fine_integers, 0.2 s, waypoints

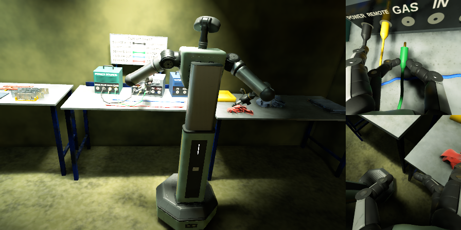R 238 -408 983, 54 48 -69, 67 -74 0, 43, tips 0 -31 144, 23 101 131, 0 30 146, -23 100 131. L 656 379 929, 64 13 -76, -17 -94 -30, 9, tips 0 14 144, 23 -77 146, 0 -13 146, -23 -87 141. Base. Camera -1516 415 1669, 90 -14 -41, -12 -99 7
23794,-40754,98325,-24813,-9522,-10641,4286,0,-3100,14449,2303,10100,13067,0,2956,14614,-2303,10021,13132,65573,37938,92903,-27233,3796,-9645,920,0,1415,14381,2303,-7719,14555,0,-1275,14599,-2303,-8694,14133,0,0,0

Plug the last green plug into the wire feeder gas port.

23799,-40764,98318,-24798,-9513,-10648,4308,0,-3110,14443,2303,10325,12847,0,2963,14608,-2303,10339,12822,68292,37331,92130,-27199,3783,-9752,0,0,-1027,13136,2303,-7713,14560,0,2546,12067,-2303,-8688,14138,2,13,0
